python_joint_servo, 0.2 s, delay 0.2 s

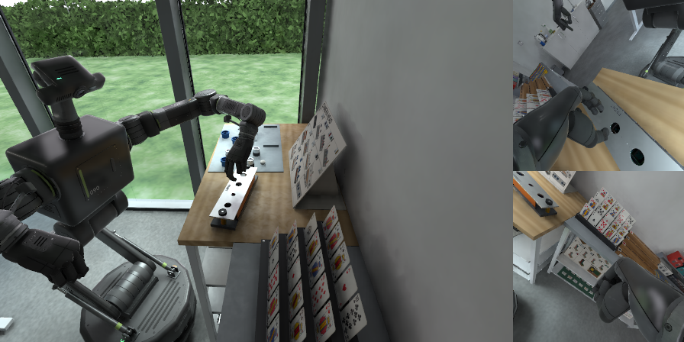R joints 121 93 -78 137 -83 80 -152, 344 -307 166, -1 0 -100, 94 33 0, 0, tips 21 44 80, 17 48 125, 6 43 74, -10 40 66, -22 39 59. L joints 112 54 -96 88 132 -81 -69, 487 229 109, -1 0 -100, 19 98 0, 35, tips 15 -22 124, 24 -71 125, 6 -71 125, -10 -40 66, -22 -40 59. Torso joints 183. Base. Camera 837 -506 654, -29 78 -55, 94 33 -3
right.servo_j([2.108, 1.631, -1.365, 2.396, -1.440, 1.398, -2.658])
right.gripper.move(0.000)
right.move_thumb(0.021, 0.044, 0.080)
right.move_index(0.017, 0.048, 0.125)
right.move_middle(0.006, 0.043, 0.074)
right.move_ring(-0.010, 0.040, 0.066)
right.move_little(-0.022, 0.039, 0.059)
left.servo_j([1.959, 0.948, -1.678, 1.531, 2.298, -1.412, -1.205])
left.gripper.move(0.035)
left.move_thumb(0.015, -0.022, 0.124)
left.move_index(0.024, -0.071, 0.125)
left.move_middle(0.006, -0.071, 0.125)
left.move_ring(-0.010, -0.040, 0.066)
left.move_little(-0.022, -0.040, 0.059)
torso.move(0.183)
base.move(0.000, 0.000, 0.000)

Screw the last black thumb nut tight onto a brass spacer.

right.move_middle(0.006, 0.043, 0.075)
left.servo_j([1.984, 1.117, -1.686, 1.635, 2.210, -1.292, -0.971])
left.gripper.move(0.034)
left.move_thumb(0.015, -0.021, 0.124)
left.move_index(0.024, -0.071, 0.126)
left.move_ring(-0.010, -0.040, 0.065)
